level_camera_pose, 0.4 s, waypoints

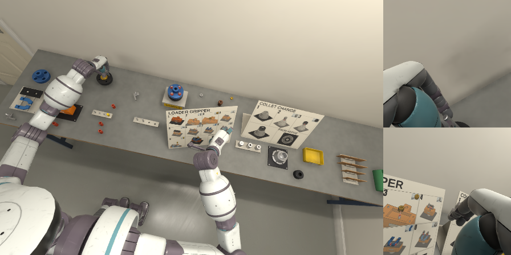R 253 923 291, 23 94 26, 63 -35 69, 119, tips 21 -14 152, 30 130 154, 6 130 155. L -466 1067 797, 0 99 16, -12 16 -98, 0, tips 22 -44 152, 24 -69 155, 9 -56 78. Base. Camera 1169, 10 93 35, 99 -11 0
R563731323523594526563465569119t500500500i500500500m500500500 L384767449500599516488516402000t500500500i500500500m500500500 B500500500

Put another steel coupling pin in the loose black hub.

L384768449t501492497i501508497
